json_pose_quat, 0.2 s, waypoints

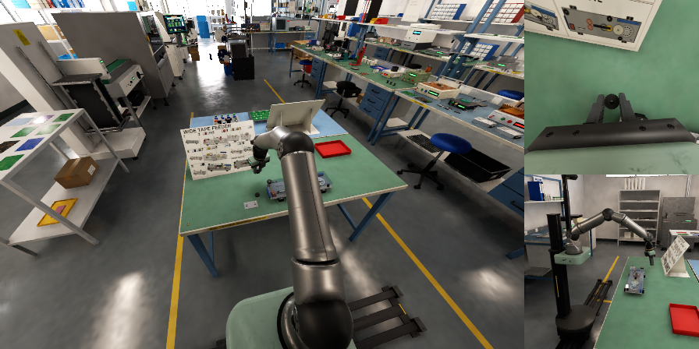R 734 -1 890, 20 6 -98, 32 -95 0, 25. Base. Camera 13 132 1567, 70 -16 -70, -22 -98 0
{"arm": {"position": [0.734, -0.001, 0.890], "rotation": [0.015, -0.981, -0.162, -0.103], "gripper": 0.025}, "base": [0.000, 0.000, 0.000]}

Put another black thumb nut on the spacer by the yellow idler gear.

{"arm": {"position": [0.723, -0.050, 0.890], "rotation": [0.022, -0.967, -0.232, -0.102], "gripper": 0.000}}
